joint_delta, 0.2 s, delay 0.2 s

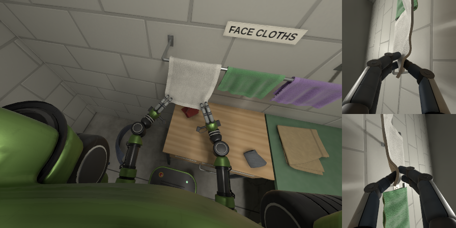R joints -9 -25 120 78 -15 -100, 480 -66 1116, 58 54 61, -73 0 68, 0, tips 0 -7 146, 12 6 147, -12 11 147. L joints 7 -25 119 86 -32 -108, 481 126 1111, 57 -55 61, 73 0 -68, 0, tips 0 7 146, 12 -4 148, -12 -4 147. Torso joints 648. Base. Head 14 60. Camera 96 16 1637, 49 12 -87, 24 -97 0

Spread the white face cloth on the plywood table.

R469393579193484838501t500530481i500477487m500476488 L537393584360440654500t500471482i500525486m500521488 B500500500
